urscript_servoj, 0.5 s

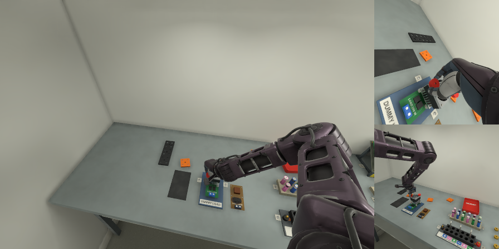R joints 75 61 -126 104 8 -39 104, 447 -285 108, 0 1 -100, 100 -8 0, 11, tips 13 23 105, 13 56 105, 5 37 55, -8 34 49, -18 34 45. Torso joints 879. Base. Camera 128 -37 758, 69 -30 -66, -41 -91 0
servoj([1.3007, 1.0680, -2.2028, 1.8160, 0.1438, -0.6866, 1.8152])
rq_move(221)
set_thumb([0.013, 0.023, 0.105])
set_index([0.013, 0.056, 0.105])
set_middle([0.005, 0.037, 0.055])
set_ring([-0.008, 0.034, 0.049])
set_little([-0.018, 0.034, 0.045])
set_torso([0.879])
set_base([0.000, 0.000, 0.0000])

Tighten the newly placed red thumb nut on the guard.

servoj([1.2630, 0.7766, -2.0778, 1.6874, 0.7654, -1.4212, 2.5716])
rq_move(255)
set_thumb([0.014, 0.031, 0.103])
set_index([0.014, 0.051, 0.104])
